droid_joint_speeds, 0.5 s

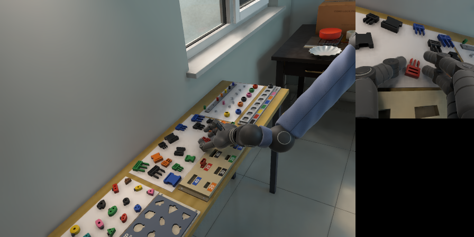R joints 32 49 -84 102 54 -57 127, 777 -363 31, 84 -29 -45, -18 -95 26, 29, tips 0 -27 176, 15 25 178, -15 25 178. Torso joints 867. Base. Camera 304 387 691, 53 -66 -53, -83 -54 -16

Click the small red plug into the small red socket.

[-0.01, -0.01, 0.00, -0.03, -0.01, 0.02, 0.02, 0.81, 0.000, 0.000, 0.000, 0.000, 0.000, 0.000, 0.000, 0.000, 0.000, 0.000, 0.000, 0.000, 0.000]
